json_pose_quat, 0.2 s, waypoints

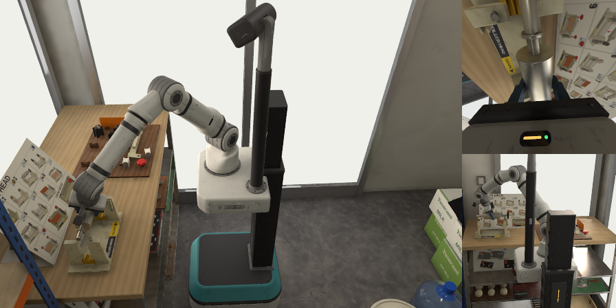R 540 350 159, 32 -35 -88, 94 2 33, 50. Base. Camera 84 1231 1099, -4 -78 -62, -100 4 1
{"arm": {"position": [0.540, 0.350, 0.159], "rotation": [0.246, 0.701, 0.670, -0.008], "gripper": 0.050}, "base": [0.000, 0.000, 0.000]}

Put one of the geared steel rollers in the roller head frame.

{"arm": {"position": [0.540, 0.350, 0.139], "rotation": [0.248, 0.700, 0.669, -0.007], "gripper": 0.040}}
